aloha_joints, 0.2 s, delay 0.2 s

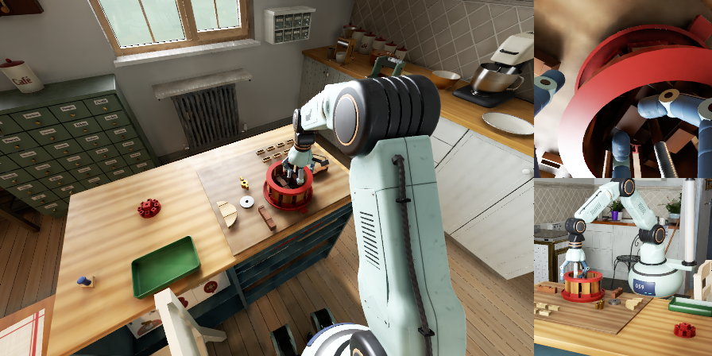R joints 12 31 87 2 52 -114, 523 -111 86, 0 0 -100, -19 98 0, 65, tips 0 -71 147, 23 11 132, -23 11 132. Torso joints 237. Base. Camera 50 184 664, 64 -22 -73, -33 -94 0
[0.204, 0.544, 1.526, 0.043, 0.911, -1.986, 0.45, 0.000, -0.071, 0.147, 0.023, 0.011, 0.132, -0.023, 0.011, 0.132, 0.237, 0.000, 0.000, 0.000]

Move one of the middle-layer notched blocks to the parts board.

[0.205, 0.538, 1.524, 0.043, 0.919, -1.986, 0.34, 0.000, -0.069, 0.147, 0.016, 0.010, 0.129, -0.016, 0.010, 0.129, 0.237, 0.000, 0.000, 0.000]
